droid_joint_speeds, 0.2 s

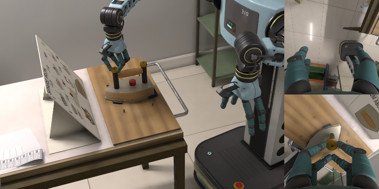R joints 97 37 -96 80 -85 89 -81, 551 -196 151, 0 0 -100, 54 -84 0, 19, tips 18 -16 130, 19 19 131, -19 5 127, -19 -5 127. L joints 148 77 -129 102 105 -105 113, 412 410 277, 0 0 -100, 0 -100 0, 112, tips 19 66 131, 19 -66 131, -19 -66 131, -19 66 131. Torso joints 581. Base. Camera 1034 1128 1057, -32 -73 -60, -90 44 -6

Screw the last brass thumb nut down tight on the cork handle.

[0.10, -0.06, -0.13, 0.02, 0.11, -0.10, 2.19, 0.97, 0.000, 0.000, 0.000, 0.000, 0.000, 0.000, 0.000, 0.000, 0.000, 0.000, 0.000, 0.000, 0.01, 0.00, 0.01, 0.00, 0.00, -0.01, 0.00, 0.00, 0.000, 0.000, 0.000, 0.000, 0.000, 0.000, 0.000, 0.000, 0.000, 0.000, 0.000, 0.000, -0.004, 0.000, 0.000, 0.00]
